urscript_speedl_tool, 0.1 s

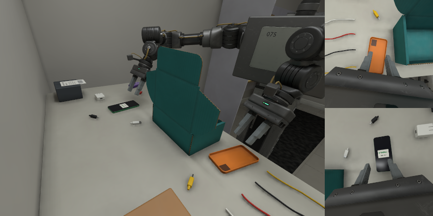R -124 275 680, -37 86 -36, -70 0 72, 51. L 264 265 352, -49 86 -17, -32 0 95, 36. Base. Camera 1159, 3 47 88, 100 -6 0

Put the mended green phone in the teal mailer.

speedl(in_tool([0.048, 0.036, 0.040, -0.09, -0.02, 0.18]), a=5) # right
rq_move(62) # right
speedl(in_tool([-0.033, -0.003, 0.017, 0.06, 0.00, -0.13]), a=5) # left
rq_move(95) # left
set_base([0.000, 0.000, 0.00])
